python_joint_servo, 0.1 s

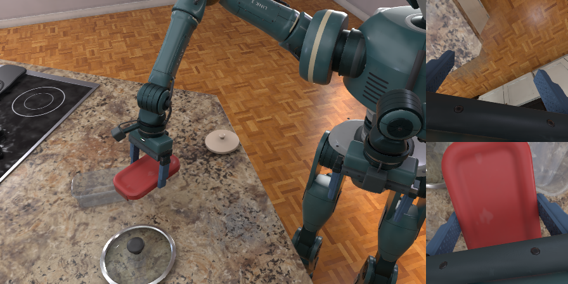R joints -26 125 -12 97 -61 36 19, 430 -519 112, 24 -7 -97, -27 -96 0, 97. L joints 106 12 -90 92 -74 93 -100, 416 -16 251, 0 0 -100, 0 100 0, 110. Torso joints 489. Camera 954 -50 821, -66 -35 -67, -46 89 -2
right.servo_j([-0.456, 2.185, -0.209, 1.699, -1.065, 0.631, 0.334])
right.gripper.move(0.097)
left.servo_j([1.853, 0.212, -1.563, 1.599, -1.293, 1.629, -1.746])
left.gripper.move(0.110)
torso.move(0.489)

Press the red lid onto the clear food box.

right.servo_j([-0.594, 2.182, -0.140, 1.488, -0.984, 0.682, 0.430])
right.gripper.move(0.085)
